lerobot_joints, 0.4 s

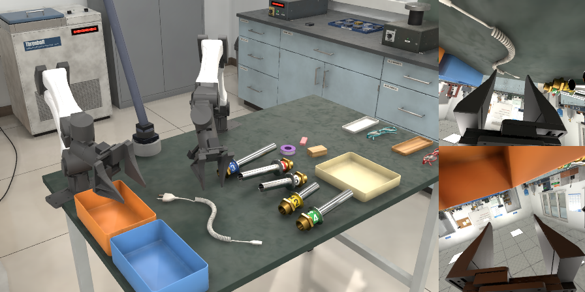R joints -15 -44 164 -14 65 -1, 356 -307 125, 96 18 -23, -16 98 9, 75. L joints 50 28 90 23 104 21, 407 -72 64, 58 -31 -75, 43 90 -4, 52. Camera 1238 -865 772, -63 63 -45, 71 71 -1
{"right_j1.pos": -15.4, "right_j2.pos": -44.4, "right_j3.pos": 163.6, "right_j4.pos": -14.3, "right_j5.pos": 64.6, "right_j6.pos": -1.0, "right_grip.pos": 100, "left_j1.pos": 50.1, "left_j2.pos": 27.5, "left_j3.pos": 90.2, "left_j4.pos": 23.2, "left_j5.pos": 104.3, "left_j6.pos": 20.6, "left_grip.pos": 70}

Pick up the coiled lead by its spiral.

{"right_j1.pos": -15.4, "right_j2.pos": -44.5, "right_j3.pos": 163.6, "right_j4.pos": -14.4, "right_j5.pos": 64.6, "right_j6.pos": -1.0, "right_grip.pos": 100, "left_j1.pos": 50.5, "left_j2.pos": 29.7, "left_j3.pos": 88.5, "left_j4.pos": 23.2, "left_j5.pos": 104.6, "left_j6.pos": 18.5, "left_grip.pos": 70}
